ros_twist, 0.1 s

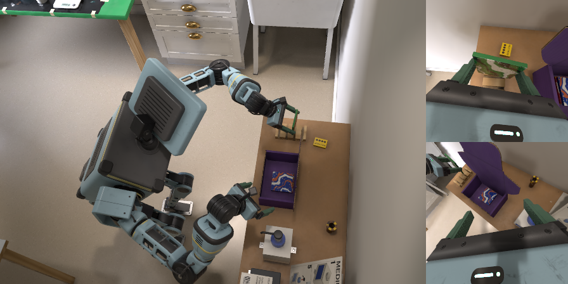R 596 -151 274, 48 52 -71, 74 -67 1, 110. L 681 268 109, 77 2 -63, -8 -99 -13, 84. Base. Camera 703 -642 1615, -20 45 -87, 97 19 -13

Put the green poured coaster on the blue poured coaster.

right_twist: {linear: {x: 0.000, y: 0.000, z: 0.000}, angular: {x: 0.00, y: 0.00, z: 0.00}}
right_gripper: {position: 0.110}
left_twist: {linear: {x: -0.113, y: -0.099, z: 0.083}, angular: {x: 0.99, y: 0.07, z: -0.93}}
left_gripper: {position: 0.076}
cmd_vel: {linear: {x: 0.000, y: 0.000}, angular: {z: 0.00}}
